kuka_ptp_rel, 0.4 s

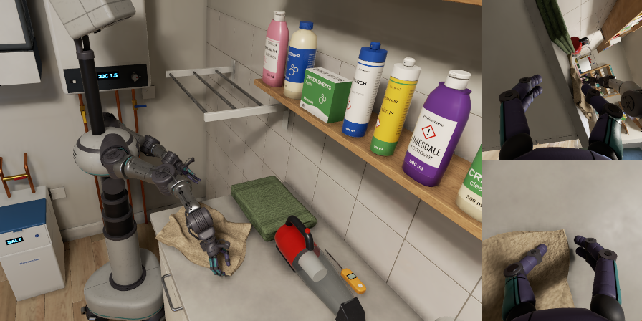R joints 104 50 -79 39 85 -57 50, 241 -677 26, 29 -44 -85, -80 -60 3, 32, tips 0 -23 96, 8 19 97, -8 21 97. L joints 50 9 103 101 7 22 14, 321 -176 23, 38 -92 -8, -43 -25 87, 45, tips 0 29 96, 8 -28 97, -8 -28 97. Torso joints 276. Camera -66 -1328 843, 40 76 -51, 90 -43 6

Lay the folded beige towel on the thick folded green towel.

R: PTP_REL {A1 0.68, A2 0.16, A3 -0.55, A4 -0.16, A5 -0.29, A6 -0.38, A7 0.05}
R: GRIP(30.1)
L: GRIP(45.6)
